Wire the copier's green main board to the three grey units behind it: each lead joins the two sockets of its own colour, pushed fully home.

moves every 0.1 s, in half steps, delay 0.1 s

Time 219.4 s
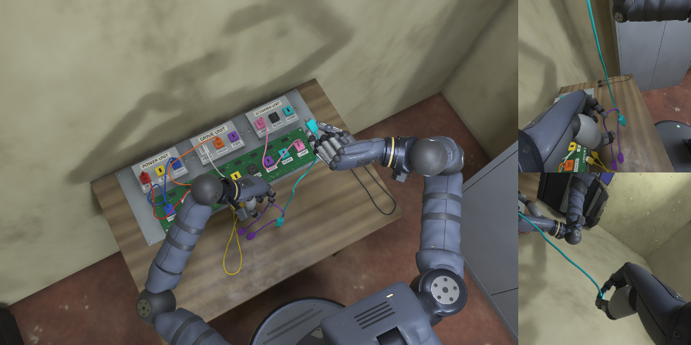C569 R533727360431508572428500431003t516534624i516559626m507545563r490543556l478541551e620784370 L510814345527592472428500431016t515475624i515432625m507456574r490460566l479461559e445809282

hold
hold
hold
hold
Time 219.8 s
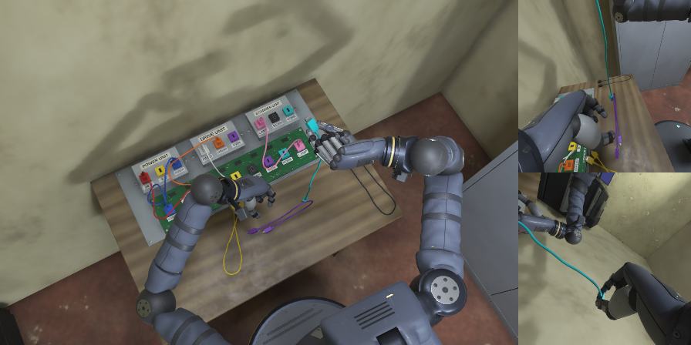C569 R533727361431509572428500431003t516534624i516559626m507545563r490543556l478541551e620784370 L510814345527592472428500431016t515475624i515432625m507456574r490460566l479461559e445809282

hold
hold
hold
hold
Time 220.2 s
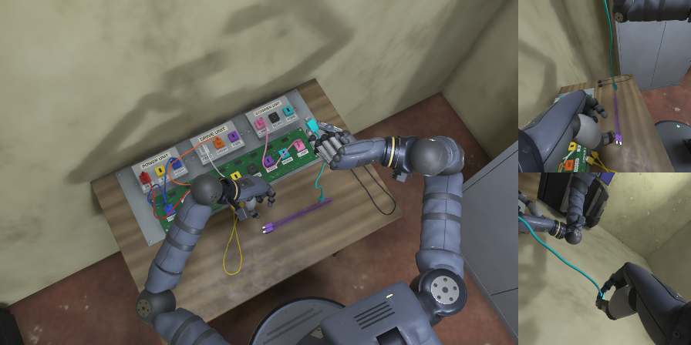C569 R533727361431509572428500431003t516534624i516559626m507545563r490543556l478541551e620784370 L509814345527592472428500431016t515475624i515432625m507456574r490460566l479461559e445809282

hold
hold
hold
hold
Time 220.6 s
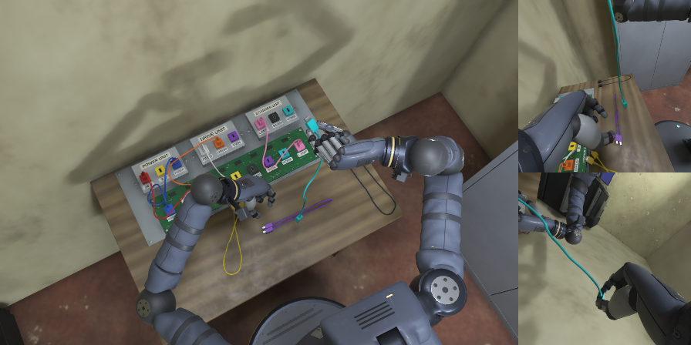C569 R533727361431509572428500431003t516534624i516559626m507545563r490543556l478541551e620784370 L509814345527592472428500431016t515475624i515432625m507456574r490460566l479461559e445809282

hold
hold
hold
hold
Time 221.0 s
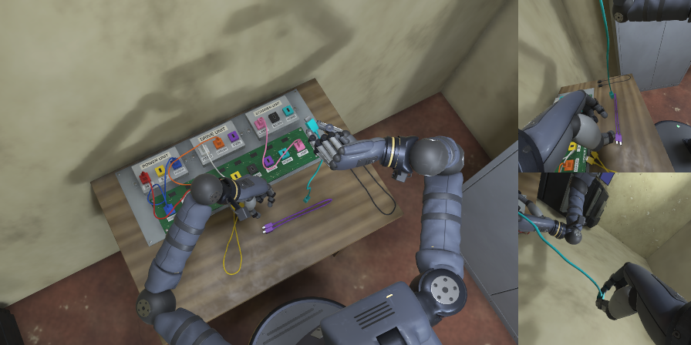C569 R533727361431509572428500431003t516534624i516559626m507545563r490543556l478541551e620784370 L509814345527592472428500431016t515475624i515432625m507456574r490460566l479461559e445809282

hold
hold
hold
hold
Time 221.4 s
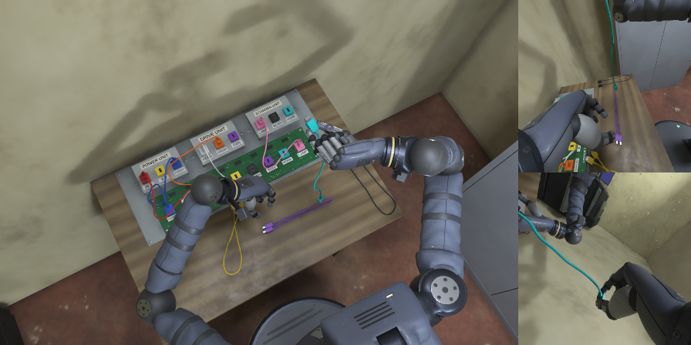C569 R533727361431509572428500431003t515534624i516559626m507545563r490543556l478541551e620784370 L509814345527592472428500431016t515475624i515432625m507456574r490460566l479461559e445809282

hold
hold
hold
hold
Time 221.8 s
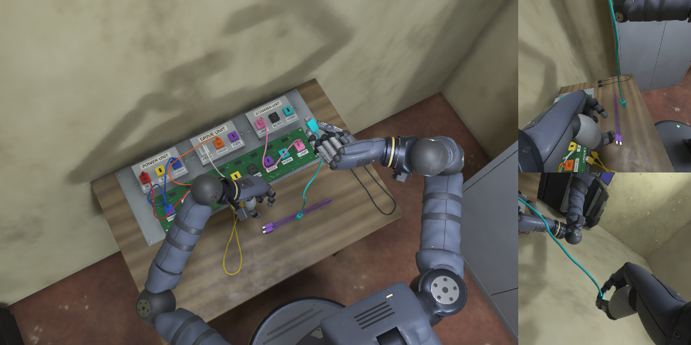C569 R533727361431509572428500431003t515534624i516559626m507545563r490543556l478541551e620784370 L509814345527592472428500431016t515475624i515432625m507456574r490460566l479461559e445809282

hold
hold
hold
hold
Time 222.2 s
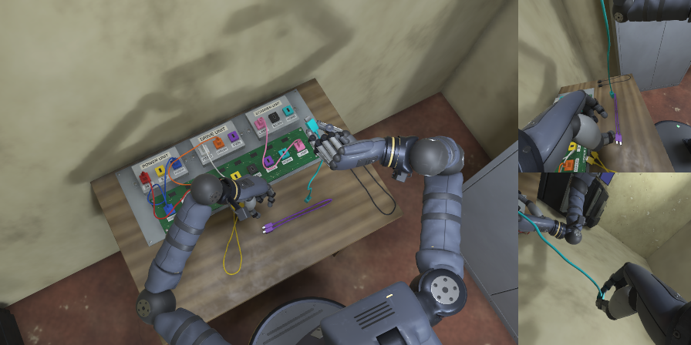C569 R533727361431509572428500431003t515534624i516559626m507545563r490543556l478541551e620784370 L509814345527592472428500431016t515475624i515432625m507456574r490460566l479461559e445809282

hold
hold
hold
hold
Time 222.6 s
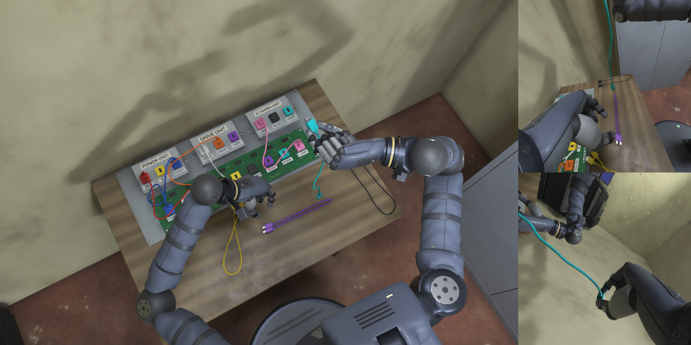C569 R533727361431509572428500431003t515534624i516559626m507545563r490543556l478541551e620784370 L509814345527592472428500431016t515475624i515432625m507456574r490460566l479461559e445809282

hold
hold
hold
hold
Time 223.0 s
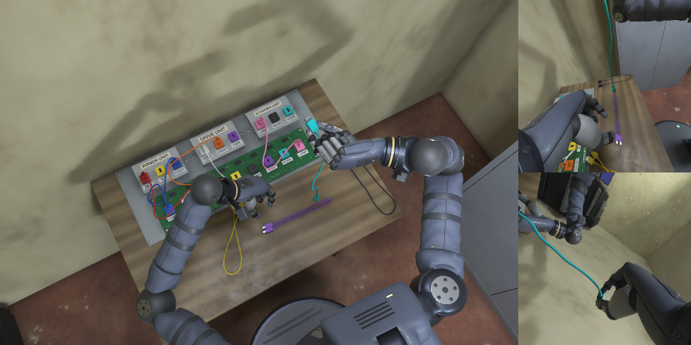C569 R533727361431509572428500431003t515534624i516559626m507545563r490543556l478541551e620784370 L509814345527592472428500431016t515475624i515432625m507456574r490460566l479461559e445809282

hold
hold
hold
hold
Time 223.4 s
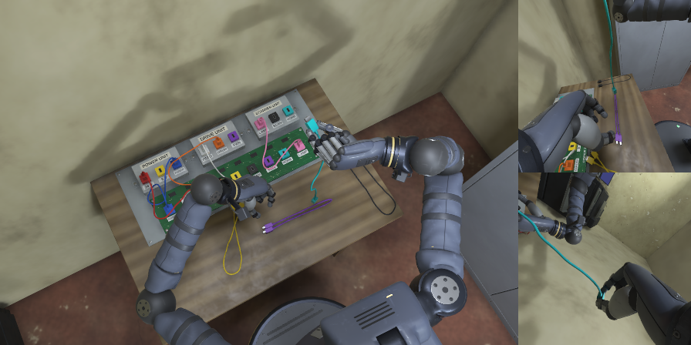C569 R533727361431509572428500431003t515534624i516559626m507545563r490543556l478541551e620784370 L509814345527592472428500431016t515475624i515432625m507456574r490460566l479461559e445809282

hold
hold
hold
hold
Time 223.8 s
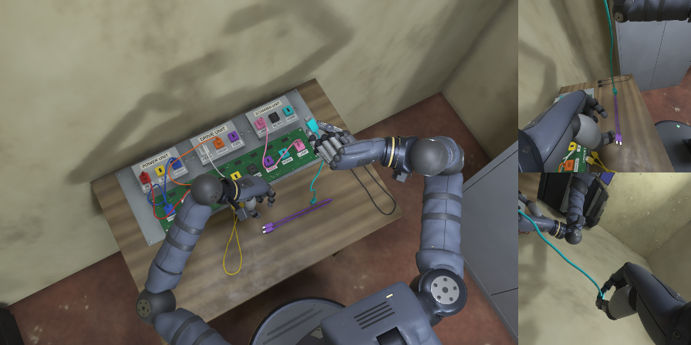C569 R533727361431509572428500431003t515534624i516559626m507545563r490543556l478541551e620784370 L509814345527592472428500431016t515475624i515432625m507456574r490460566l479461559e445809282

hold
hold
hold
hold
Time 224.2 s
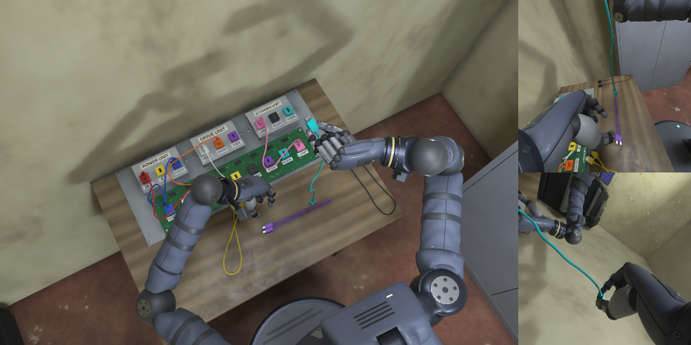C569 R533727361431509572428500431003t515534624i516559626m507545563r490543556l478541551e620784370 L509814345527592472428500431016t515475624i515432625m507456574r490460566l479461559e445809282

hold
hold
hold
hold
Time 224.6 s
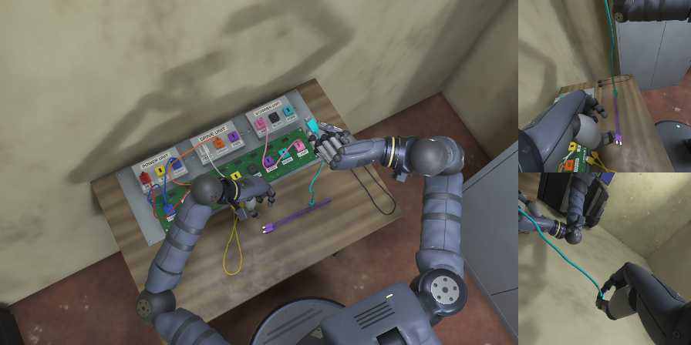C569 R533727361431509572428500431003t515534624i516559626m507545563r490543556l478541551e620784370 L509814345527592472428500431016t515475624i515432625m507456574r490460566l479461559e445809282

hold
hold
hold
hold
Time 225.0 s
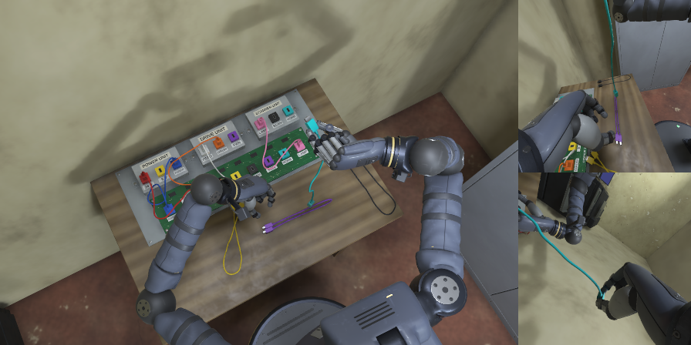C569 R533727361431509572428500431003t515534624i516559626m507545563r490543556l478541551e620784370 L509814345527592472428500431016t515475624i515432625m507456574r490460566l479461559e445809282

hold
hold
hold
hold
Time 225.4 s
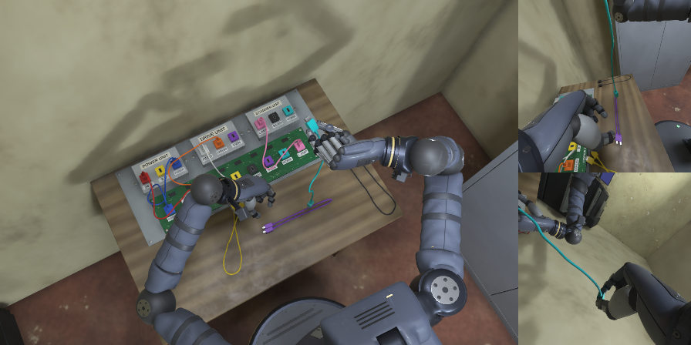C569 R533727361431509572428500431003t515534624i516559626m507545563r490543556l478541551e620784370 L509814345527592472428500431016t515475624i515432625m507456574r490460566l479461559e445809282

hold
L515504505
L532508512501498498500
L549514518503496499500
L562518523504494500500
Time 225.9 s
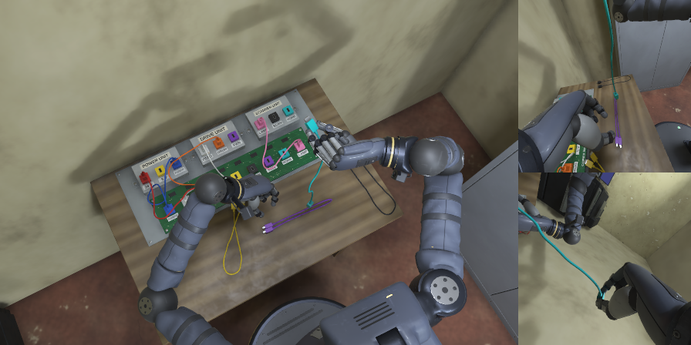C569 R533727360431509572428500431003t515534624i516559626m507545563r490543556l478541551e620784370 L513815346527592472428500430016t515475624i515432625m507456574r490460566l479461559e447810284

L569518526504494500500
L570518525504494500500
L568518524503494499500
L564516524503494499500
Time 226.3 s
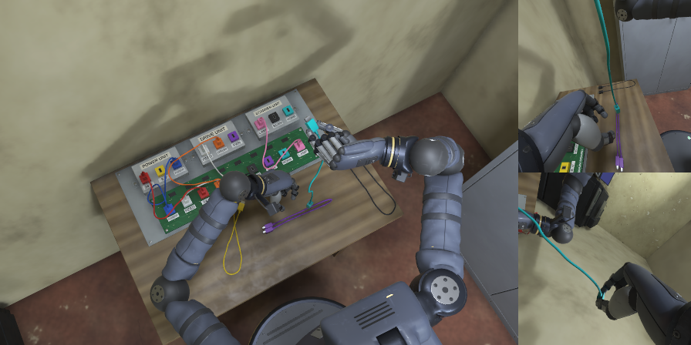C569 R533727361431509572428500431003t515534624i516559626m507545563r490543556l478541551e620784370 L527820352528593476431502427016t515475624i515432625m507456574r490460566l479461559e454812291

L553514519504494500500
L538510513
L519506506
hold
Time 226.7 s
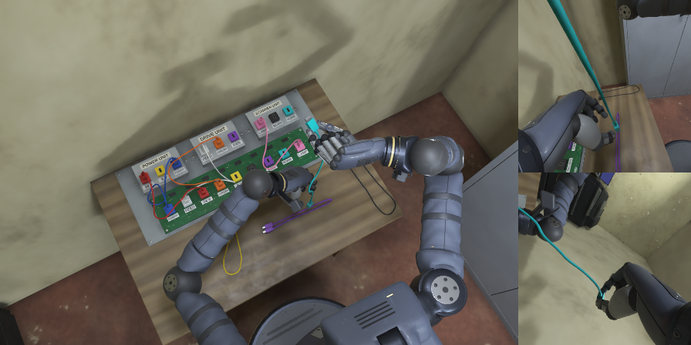C569 R533727361431509572428500431003t515534624i516559626m507545563r490543556l478541551e620784370 L539823356529593479434504425016t515475624i515432625m507456574r490460566l479461559e460813296

hold
hold
hold
L502508496
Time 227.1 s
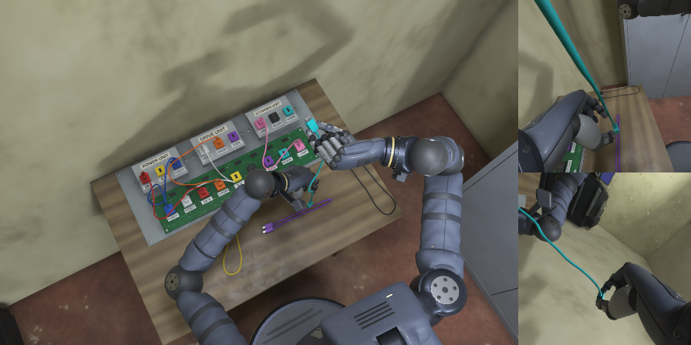C569 R533727360431509572428500431003t515534624i516559626m507545563r490543556l478541551e620784370 L540823357530593479434504425016t515475624i515432625m507456574r490460566l479461559e461813296

L505518494500498500500
L506530492
L507534490
L506528492
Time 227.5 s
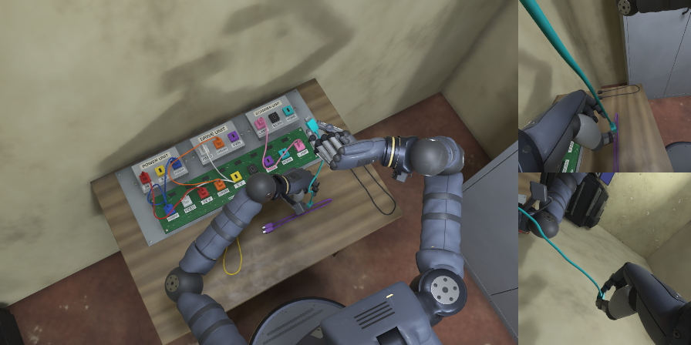C569 R533727361431509572428500431003t515534624i516559626m507545563r490543556l478541551e620784370 L541827356530593479435504424016t515475624i515432625m507456574r490460566l479461559e461816295

L506518496
L503508497
hold
hold
